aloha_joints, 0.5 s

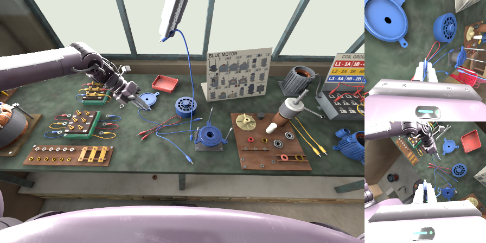R joints 147 13 -116 80 -54 68 -56, 467 46 441, -9 39 -92, 80 -52 -30, 9. L joints 101 46 -120 82 -48 41 -62, 549 181 90, -7 -59 -81, -28 -76 58, 9. Torso joints 637. Base. Head 2 55. Camera 128 4 589, 57 2 -82, 4 -100 0
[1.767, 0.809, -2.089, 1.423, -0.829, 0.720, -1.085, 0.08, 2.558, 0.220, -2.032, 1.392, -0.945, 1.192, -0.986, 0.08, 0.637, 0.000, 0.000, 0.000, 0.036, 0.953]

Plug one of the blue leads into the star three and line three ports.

[1.767, 0.810, -2.089, 1.423, -0.829, 0.720, -1.085, 0.00, 2.558, 0.225, -2.031, 1.397, -0.945, 1.190, -0.985, 0.00, 0.637, 0.000, 0.000, 0.000, 0.037, 0.953]
